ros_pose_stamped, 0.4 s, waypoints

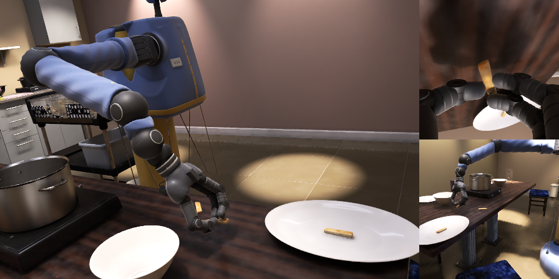R 774 -798 808, 48 25 -84, -8 97 23, 4, tips 0 -16 159, 15 13 161, -15 8 159. Camera 1203 -1427 1251, -53 80 -29, 85 52 -14
pose: {position: {x: 0.7741, y: -0.7983, z: 0.8081}, orientation: {x: -0.011, y: 0.960, z: 0.125, w: 0.250}}
gripper: {position: 0.0041}
thumb: {thumb_x: 0.0000, thumb_y: -0.0160, thumb_z: 0.1588}
index: {index_x: 0.0152, index_y: 0.0131, index_z: 0.1607}
middle: {middle_x: -0.0152, middle_y: 0.0081, middle_z: 0.1590}

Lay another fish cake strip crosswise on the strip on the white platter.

pose: {position: {x: 0.8393, y: -0.7739, z: 0.8343}, orientation: {x: 0.224, y: 0.925, z: 0.069, w: 0.299}}
gripper: {position: 0.0000}
thumb: {thumb_x: 0.0000, thumb_y: -0.0139, thumb_z: 0.1577}
index: {index_x: 0.0152, index_y: 0.0099, index_z: 0.1593}
middle: {middle_x: -0.0152, middle_y: 0.0078, middle_z: 0.1588}
